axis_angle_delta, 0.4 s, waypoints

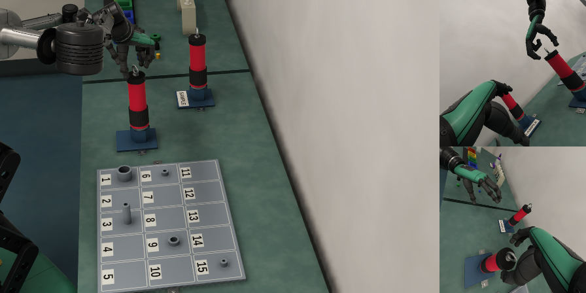R 453 -216 226, -1 0 -100, 96 27 -1, 62, tips 15 8 124, 24 85 125, 7 85 125, -10 40 66, -21 39 59. L 570 -13 156, 27 -66 -70, -26 65 -71, 96, tips 15 12 123, 21 -106 124, 4 -106 125, -12 -107 122, -28 -104 102. Base. Camera -525 -1660 1184, 54 61 -58, 75 -67 0

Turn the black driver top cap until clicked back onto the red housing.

right position: 0.1 0.0 -2.2; rotation: 0.10 0.12 0.99 0.2; gripper: 6.1; thumb: 0.1 0.1 0.0; index: 0.0 0.0 0.0; middle: 0.0 0.0 0.0; ring: 0.0 0.0 0.0; little: 0.0 0.0 0.0
base: 0.0 0.0 0.0
